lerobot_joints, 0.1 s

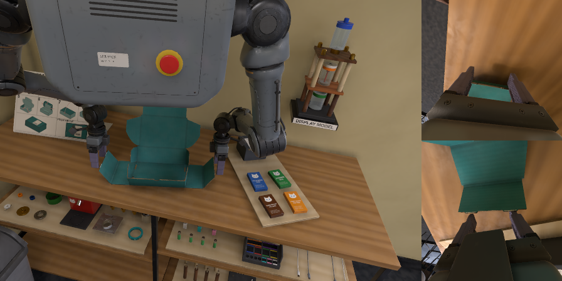R joints -1 17 -5 78 -67 -72 -20, 329 -276 64, -12 -1 -99, 99 -2 -12, 76. L joints 35 32 -73 71 -65 -34 17, 370 227 65, -12 3 -99, 98 -15 -12, 76. Torso joints 681. Base. Camera -571 -55 836, 81 -15 -57, -12 -99 10
{"right_j1.pos": -1.3, "right_j2.pos": 16.8, "right_j3.pos": -5.2, "right_j4.pos": 78.1, "right_j5.pos": -66.9, "right_j6.pos": -71.7, "right_j7.pos": -19.6, "right_grip.pos": 81, "left_j1.pos": 35.4, "left_j2.pos": 32.3, "left_j3.pos": -72.7, "left_j4.pos": 71.0, "left_j5.pos": -64.7, "left_j6.pos": -33.7, "left_j7.pos": 16.9, "left_grip.pos": 80, "t1.pos": 680.6, "forward.pos": 0.0, "left.pos": 0.0, "turn_left.pos": 0.0}

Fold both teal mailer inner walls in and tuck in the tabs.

{"right_j1.pos": -5.1, "right_j2.pos": 18.4, "right_j3.pos": -10.2, "right_j4.pos": 85.4, "right_j5.pos": -58.9, "right_j6.pos": -69.1, "right_j7.pos": -19.3, "right_grip.pos": 81, "left_j1.pos": 33.4, "left_j2.pos": 33.4, "left_j3.pos": -72.9, "left_j4.pos": 78.0, "left_j5.pos": -60.6, "left_j6.pos": -38.0, "left_j7.pos": 19.5, "left_grip.pos": 80, "t1.pos": 680.4, "forward.pos": 0.1, "left.pos": -0.1, "turn_left.pos": 0.0}
